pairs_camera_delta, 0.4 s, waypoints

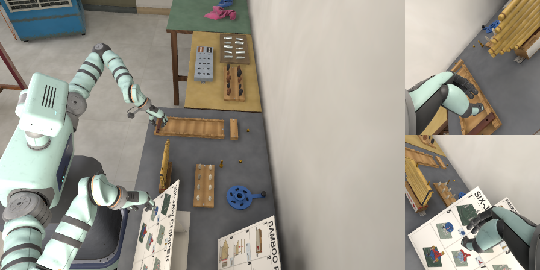R -195 230 859, -5 62 78, 97 -15 17, 19, tips 12 24 104, 18 55 105, 3 56 105. L -206 -48 1262, -4 63 78, -100 -5 -1, 20, tips 12 -23 104, 18 -55 105, 4 -56 105. Base. Camera 1063, 5 -62 -78

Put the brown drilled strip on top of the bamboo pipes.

R: position x=+0 y=+0 z=+0 rotation rx=-0.1 ry=+0.0 rz=+0.0 grip=+1 thumb thumb_x=+0 thumb_y=+0 thumb_z=+0 index index_x=+0 index_y=+0 index_z=+0 middle middle_x=+0 middle_y=+0 middle_z=+0 | L: position x=-13 y=-23 z=+68 rotation rx=-0.1 ry=-0.3 rz=-0.4 thumb thumb_x=+0 thumb_y=+0 thumb_z=+0 index index_x=+0 index_y=+0 index_z=+0 middle middle_x=+0 middle_y=+0 middle_z=+0 | base forward=+0 left=+0 turn_left=+0.0
